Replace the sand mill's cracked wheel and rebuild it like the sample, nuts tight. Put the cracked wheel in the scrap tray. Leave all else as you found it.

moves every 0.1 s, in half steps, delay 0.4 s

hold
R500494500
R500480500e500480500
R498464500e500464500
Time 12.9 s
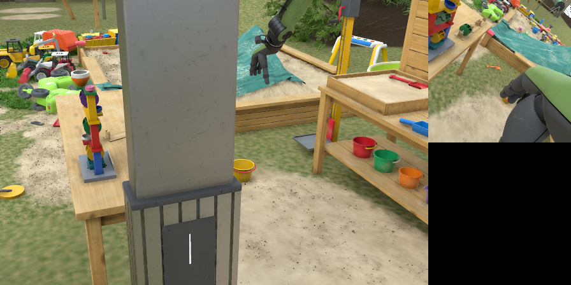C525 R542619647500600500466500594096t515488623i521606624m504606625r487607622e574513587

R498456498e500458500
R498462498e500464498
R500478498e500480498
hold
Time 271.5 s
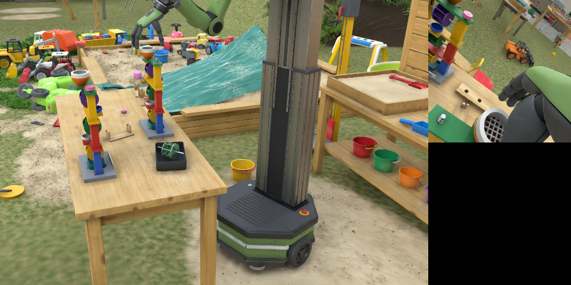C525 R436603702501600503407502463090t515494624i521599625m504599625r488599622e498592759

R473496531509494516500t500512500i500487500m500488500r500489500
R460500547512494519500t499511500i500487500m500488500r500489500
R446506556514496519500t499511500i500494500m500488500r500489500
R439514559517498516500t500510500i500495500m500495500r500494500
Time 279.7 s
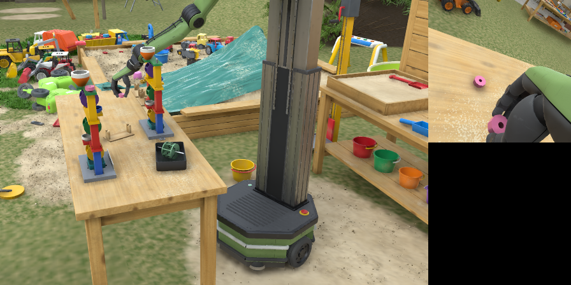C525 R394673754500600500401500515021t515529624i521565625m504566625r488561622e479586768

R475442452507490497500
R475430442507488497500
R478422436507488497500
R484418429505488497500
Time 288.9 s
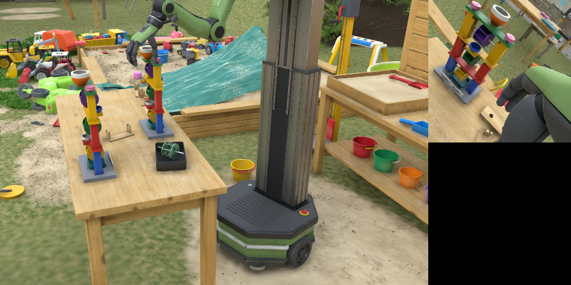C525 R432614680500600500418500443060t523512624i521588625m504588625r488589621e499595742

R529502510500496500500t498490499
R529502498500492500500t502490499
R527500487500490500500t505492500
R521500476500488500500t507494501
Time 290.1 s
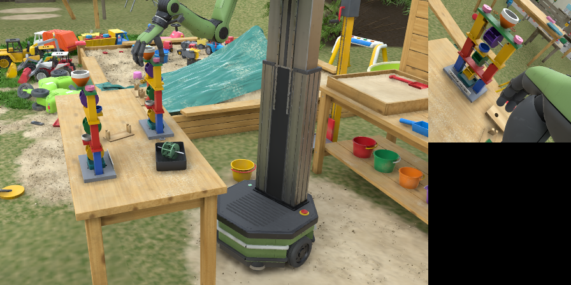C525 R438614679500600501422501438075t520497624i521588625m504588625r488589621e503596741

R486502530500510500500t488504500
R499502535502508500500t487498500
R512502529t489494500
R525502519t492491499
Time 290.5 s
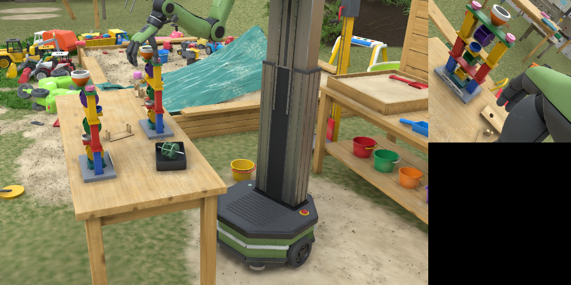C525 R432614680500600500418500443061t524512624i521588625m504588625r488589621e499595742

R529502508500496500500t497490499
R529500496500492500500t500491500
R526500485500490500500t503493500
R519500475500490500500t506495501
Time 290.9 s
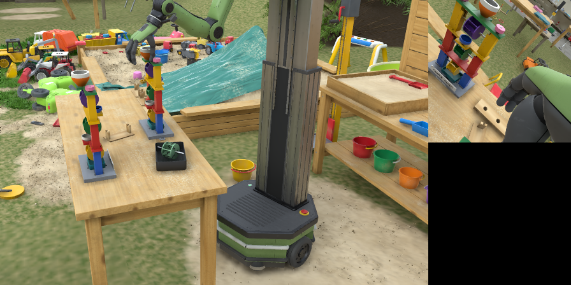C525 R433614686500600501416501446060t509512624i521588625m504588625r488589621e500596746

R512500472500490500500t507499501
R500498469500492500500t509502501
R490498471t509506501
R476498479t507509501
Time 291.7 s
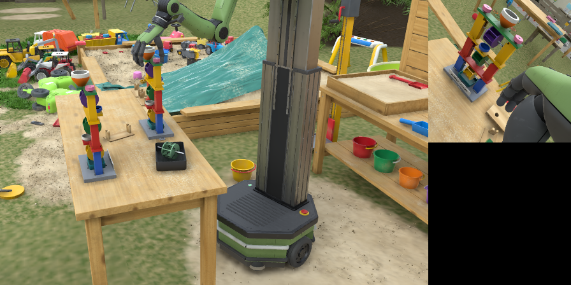C525 R438614679501600501422501438075t520498624i521588625m504588625r488589621e503596741

R486502530500510500500t489502500
R499502533500508500500t489497500
R512502529t491493500
R522502521t495491500
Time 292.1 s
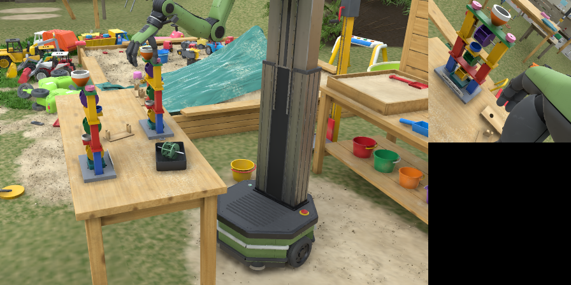C525 R432614680500600500418500443060t522513624i521588625m504588625r488589621e499595742

R529502510500496500500t499489500
R529502498500492500500t502489500
R527500487500490500500t505491500
R521500478500490500500t507494500
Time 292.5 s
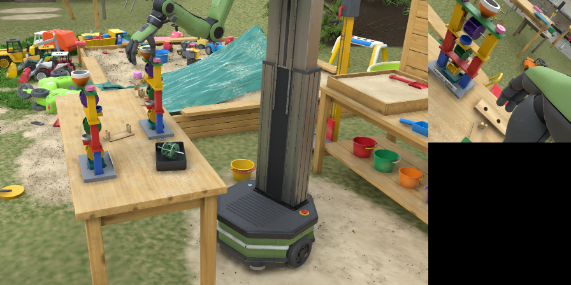C525 R433614685500600500416500446059t509513624i521588625m504588625r488589621e500596746

R514500470500490500500t509498500
R500500469500492500500t509501501
R488498471500496500500t509504501
R476498479t505507501
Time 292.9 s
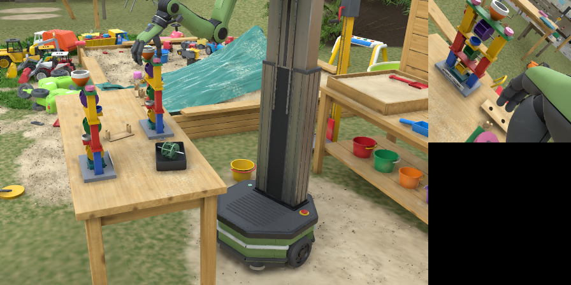C525 R439614684500600500419500441072t508500623i521588625m504588625r488589621e504598745

R472500488500502500500t502509501
R478500496t498510500
R488500500t494510500
Rt492508500
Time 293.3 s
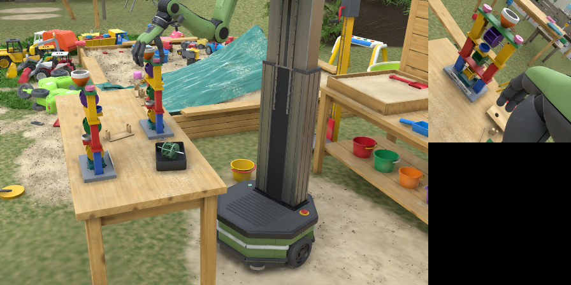C525 R438614679500600501422501438075t520497624i521588625m504588625r488589621e503596741

R498500502500500500500t491505500
R498500502t490503500
R493500505500502500500t490500500
R483502511500506500500t490498500
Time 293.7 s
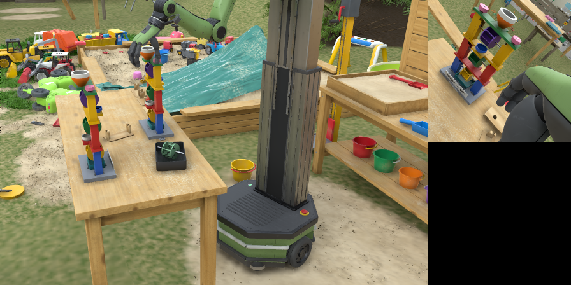C525 R436614678500600500421501439065t522508624i521588625m504588625r488589621e501596740

R480502520500508500500t490495500
R484502527500510500500t491493499
R494502531500508500500t493491499
R506502532500506500500t496490499
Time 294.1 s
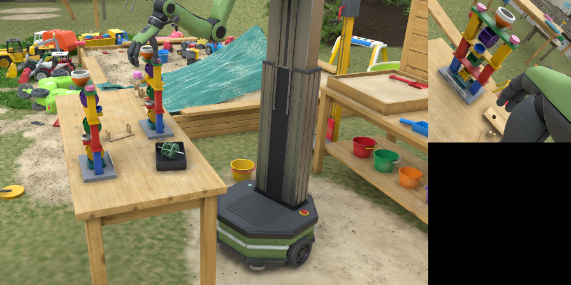C525 R434614678500600500419500441060t517513625i521588625m504588625r488589621e500595741

R517500526t500491499
R523500515500500500500t503492500
R524500503500496500500t504495500
R526502493500492500500t505498500
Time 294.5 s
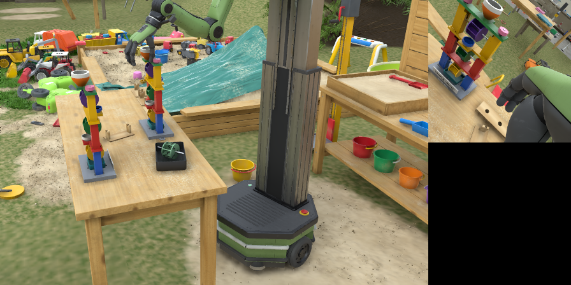C525 R432614684500600500416500446064t508509624i521588625m504588625r488589621e499596745

R524500484500490500500t505500500
R520500480500490500500t505502501
R511498478500490500500t506503501
R499498475t505505501
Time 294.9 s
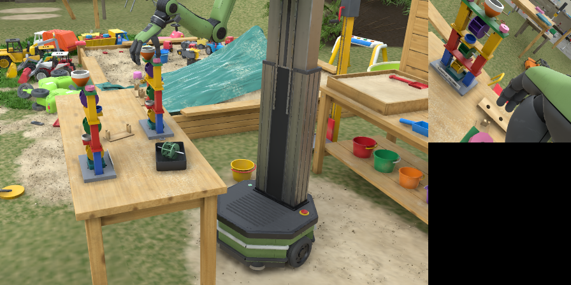C525 R437615685500600500417500444072t511500623i521588625m504588625r488589621e503597747

R490500478500496500500t503506501
R484500478t503508501
R477500481t501511501
R473500484500502500500t500514501
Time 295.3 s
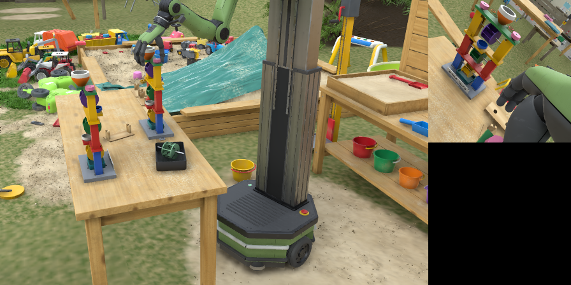C525 R440615681500600501421501438074t515499624i521588625m504588625r488589621e505597743

R470498486t497516501
R475498481500498502500t493517500
R496502481500494500500t492509499
R527500487500490500500t496501500
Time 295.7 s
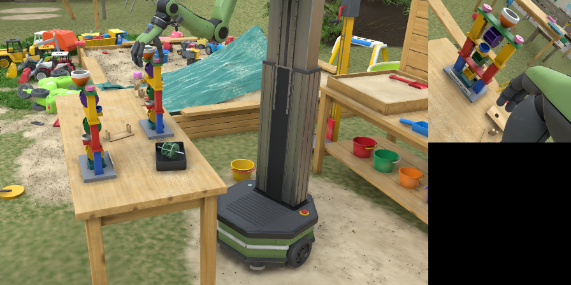C525 R437615678501600501421501438076t522497624i521588625m504588625r488589621e502596740

R549498502500490500500t499494500
R551500523t501492500
R532500541500504500500
R504500552500514500500
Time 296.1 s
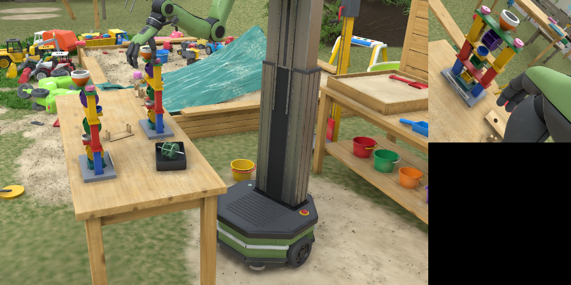C525 R436615675501600501424501435059t514514624i521588625m504588625r488589621e502595738

R486500540500516500500
R482502509500508500500
R485500483500500500500
R489498473500496500500
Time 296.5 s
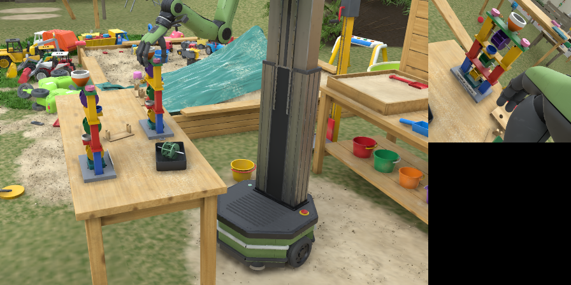C525 R443614682500600500423500437066t515506624i521588625m504588625r488589621e507598744

R489498475500496500500
R482498478t503507501
R474498478t504510501
R469500480500502502500t503513501
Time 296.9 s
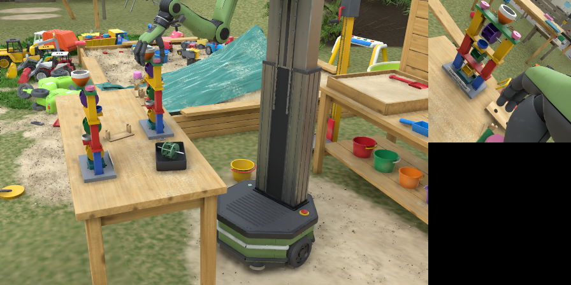C525 R440615682501600501421501439073t513500624i521588625m504588625r488589621e505597743

R468498479t501518501
R471498474500498502500t497521501
R487500475500494502500t493521500
R522502484500488500500t495507499
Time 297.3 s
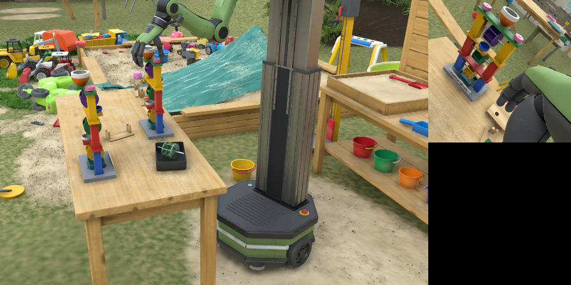C525 R438615679501600501421501438079t519493623i521588625m504588625r488589621e503596741

R548498504500490500500t498495500
R554496523t499491500
R535498540500504500500
R504502550500514500500
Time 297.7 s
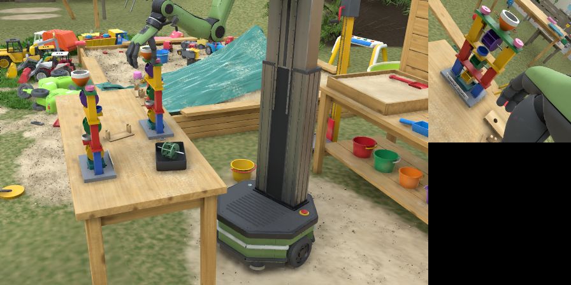C525 R435615675500600501424501435058t516515624i521588625m504588625r488589621e502595738

R483504542500516500500
R482502511500508500500
R487498483500498500500
R491498472
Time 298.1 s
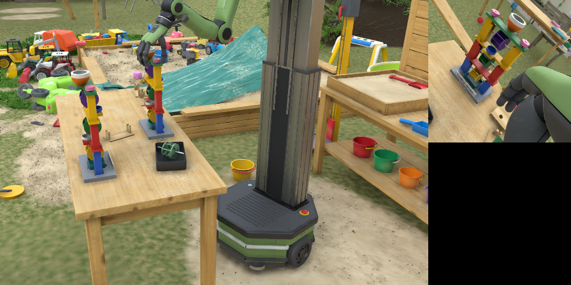C525 R443614682500600500422500437066t514506624i521588625m504588625r488589621e507598744

R487498473500496500500t502504501
R480498476t505507501
R474498478t507510501
R469498480498502502500t508515501
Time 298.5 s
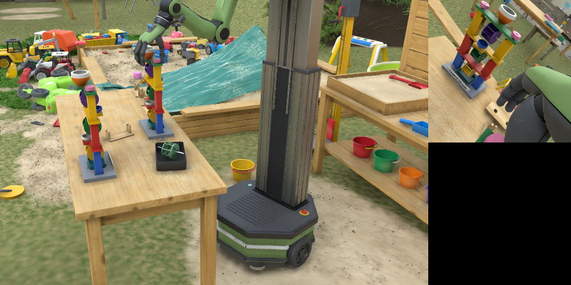C525 R440615682500600501421501438073t511500624i521588625m504588625r488589621e505598744

R468498475t507520501
R468498467498500502500t505524501
R479498465498496502500t501527500
R509504477502490500500t496521499
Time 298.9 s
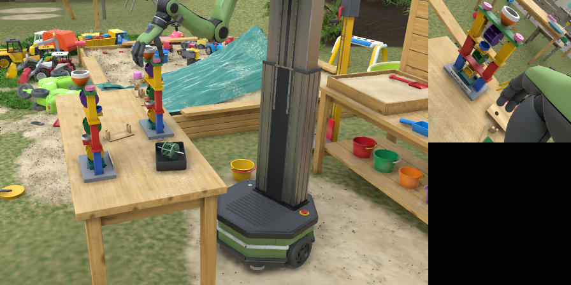C525 R438615680501600501422501438081t514491623i521588625m504588625r488589621e503596741

R543502501500488500500t496498500
R556496528500494500500t496490501
R539496547500504500500t497489501
R509500555500514500500
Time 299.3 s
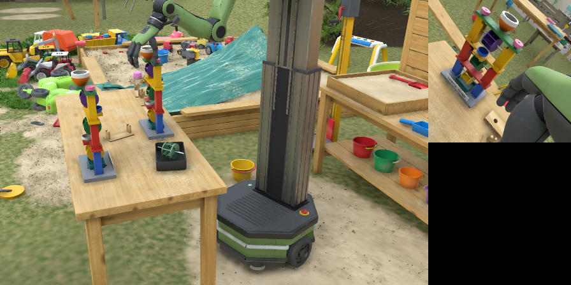C525 R435615674500600500424501435056t519516623i521588625m504588625r488589621e502595738

R485502554500520498500
R477500544500520498500
R482498529500514500500
R491498513
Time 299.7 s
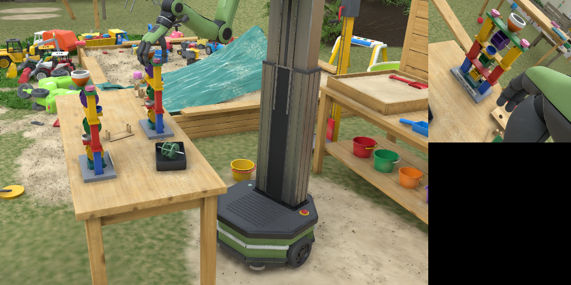C525 R443614682500600500423500437066t515506625i521588625m504588625r488589621e508598744

hold
R498500500
hold
hold
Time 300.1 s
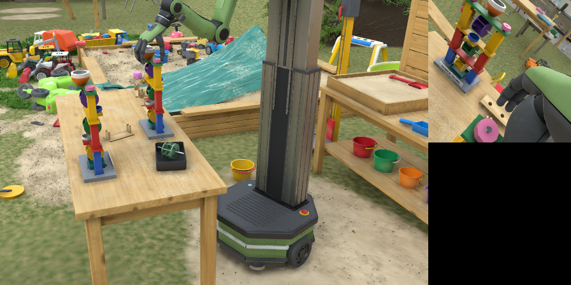C525 R440614689500600500416500445067t515506625i521588625m504588625r488589621e505599750

R504500501502494502500t500503500i500496500m500497500r500496500
R507500497505488505500t500512500i500488500m500488500r500488500
R509500496507482506500i500488500m500488500r500488500
R511500494509478508500t500511500i500488500m500488500r500488500
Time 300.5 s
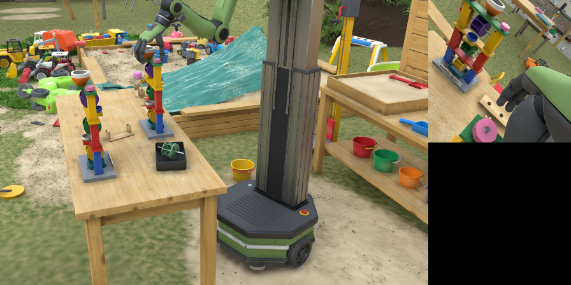C525 R439614689500600500416500445067t515506625i521588625m504588625r488589621e505599750

R513500495510474510500t500510500i500488500m500488500r500488500
R513500497512472513500t500510500i500488500m500488500r500488500
R513500497512470513500t500511500i500489500m500489500r500489500
R511500494512472513500t500511500i500495500m500495500r500495500
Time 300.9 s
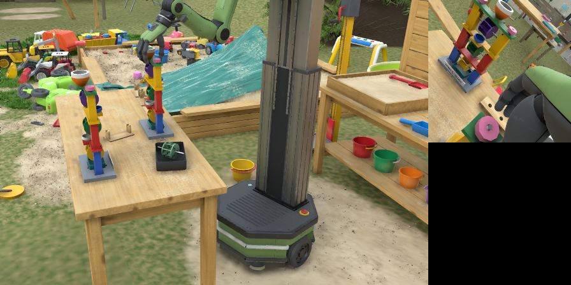C525 R441614688495600505423500436043t515517625i521575625m504575625r488576622e507599749

R509500494510474512500t500506498i499497499m500500499r500495500
R511500494508478510500t501517494i499489496m500498498
R511500494507482507500t503527489i500483493m500495497
R509500494505488505500t503530489i500480493m500494498
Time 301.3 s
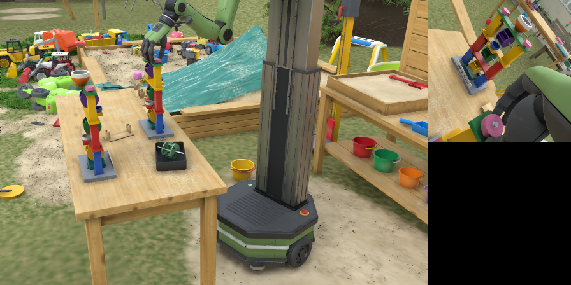C525 R443614688485598511438499421024t515525626i521565626m504562625r487562622e510600748

R507498493502492502500t503530488i501477492m500494498r500498500
R508498491t502529489
hold
R508498491500500498500i500476492
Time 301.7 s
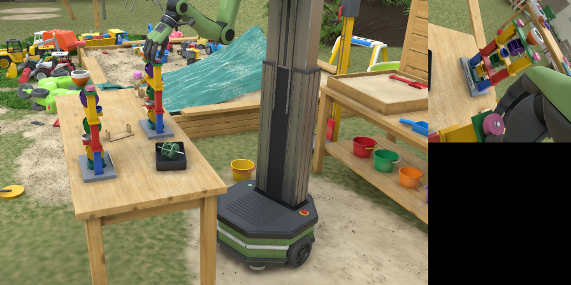C525 R444614688477596514449500414020t516528624i520568626m504559623r487559622e512600748

Rm500497499
hold
hold
hold
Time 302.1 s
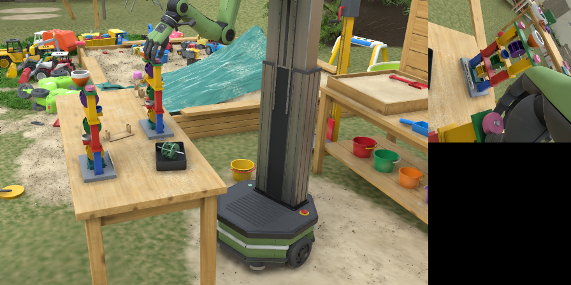C525 R443614688476596513450499414019t516528624i520568626m504557623r488558622e512600748

R508498491497506493500
R506498491494514489500
R504498493493522486500
R504496493489526483500
R504496493487528483500
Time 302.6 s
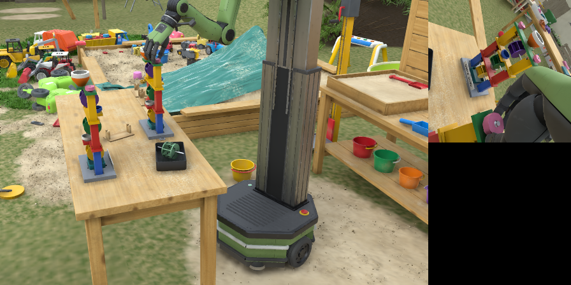C525 R444614688477596513448499414019t516528624i520567626m504558623r488557622e512600748

R501496494487530483500
R501496494487530485500
R501496494485532485500
R501496496484532487500t510529489i499479492
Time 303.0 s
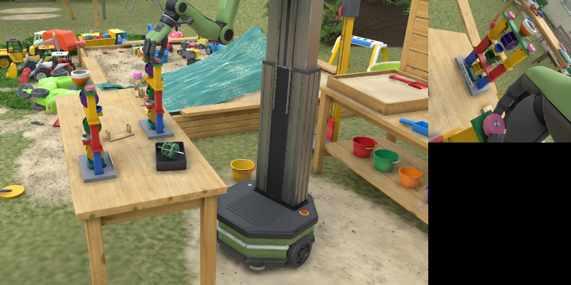C525 R444614688488599509434499425019t512528624i520566626m504558623r488557622e510600748

R501496496484532487500
R501496496482532488500t513529489i499482493m501494498
R500496498482530490500
R500496498483526492500t516529489
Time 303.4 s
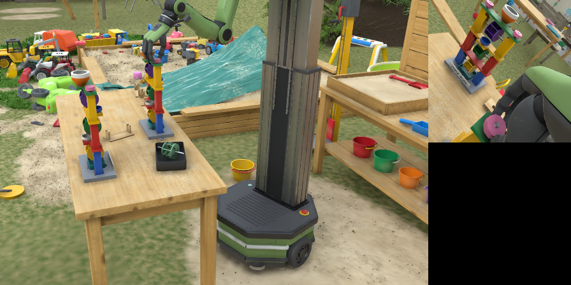C525 R444614688499600500420500440017t509529623i521563626m503559624r488557622e508599749

R500496498487522493500t518528489
hold
R501496494496506497500t519528489i498482493
hold
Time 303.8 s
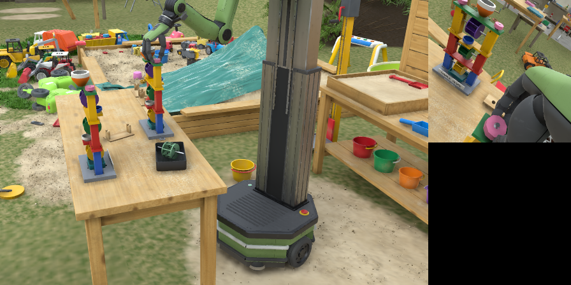C525 R444614688505599489410500457016t506530623i521563625m504560624r488557622e509600752

Rt520529489
R503500496500500500500
hold
hold
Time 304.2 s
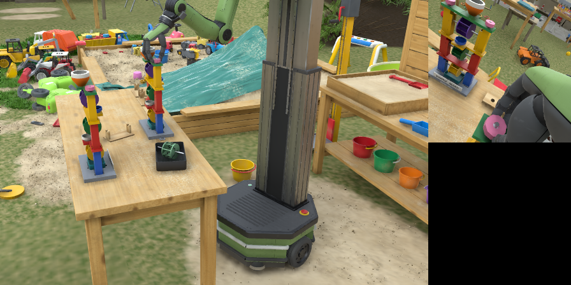C525 R444614689506599486408500461017t508529623i521564626m504560624r488557622e509600752

hold
Rt512525490i500483494m500495498
Rt505511497i500493498m500498499
Rt499500500i500501500m500501500
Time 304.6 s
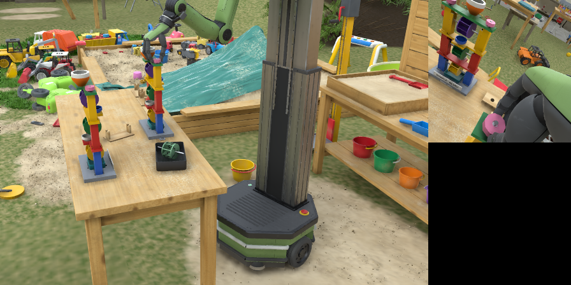C525 R444614689506599487408500460018t514529624i520565626m504559624r488557621e509600752

Rt500498500i500502500m500502500r500502500
Rt501497500i500503500m500503500r500504500
Rt501497500i500504500m500504500r500505500
Rt501493500i500507500m501511501r500512500
Rt501494500i501505499m501512501r500513500
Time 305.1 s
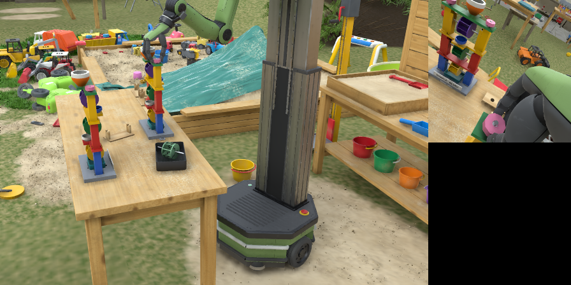C525 R444614689506599486408500461021t513527624i520566626m504560624r488557621e509600752

Rt501497500m500508501
Ri501500500m500502501
hold
hold
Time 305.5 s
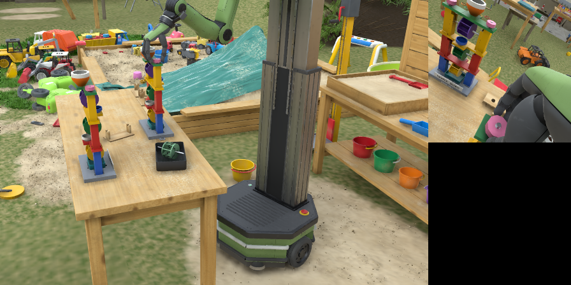C525 R444614688506599486408500461034t514521624i520572626m504569624r488567621e509600752

R500498498502496502500
R501496496505488505500
R503498495509480508500
R505500497512474511500
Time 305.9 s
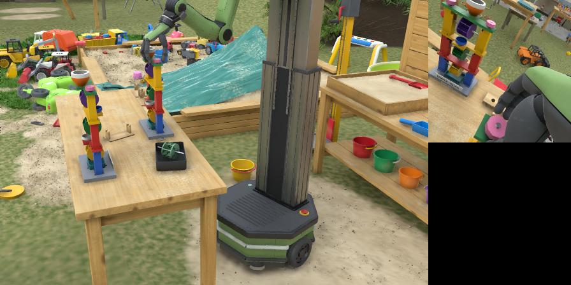C525 R444614688506599486408500461038t515520624i521573626m504573626r488573621e509600752

R504502499516470513500
R504500499516468513500
R505500497516468513500
R505500497515468515500
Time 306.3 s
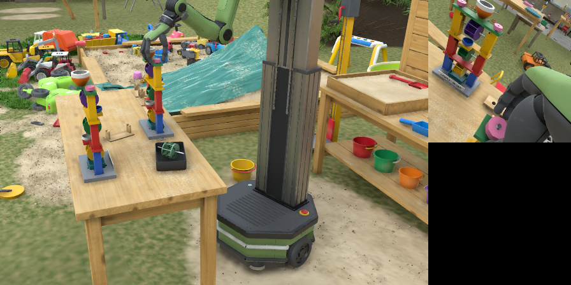C525 R444614688502600492413498450038t515520624i521573626m504573626r488573621e509600751

R503500496515468515500
R503500496518468514500
R503500496516470513500
R502500498514474513500
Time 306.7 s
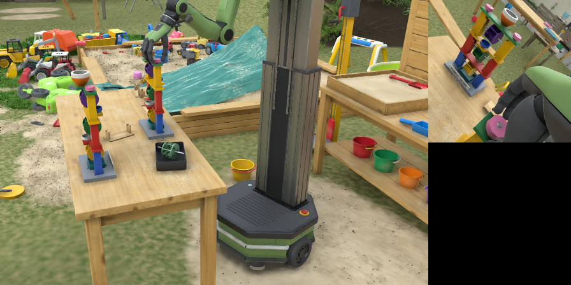C525 R445614688492600503427497431038t515520624i521573626m504573626r488573621e511600750

R500500498510480510500
R500500498507486507500
R500500498503492505500
hold
